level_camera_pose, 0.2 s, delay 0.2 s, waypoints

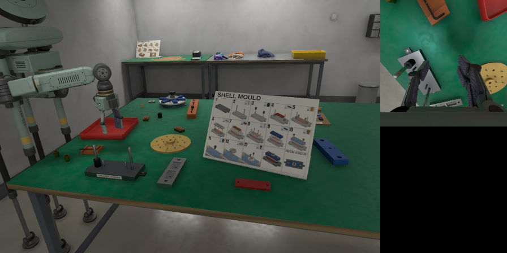R -368 412 1029, 0 100 -1, 57 1 82, 63. Base. Camera 552, -2 38 92, 100 5 0
R408603507500600499557501582063 B500500500

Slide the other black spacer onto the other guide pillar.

R417607537499600500581501559063 B500500499
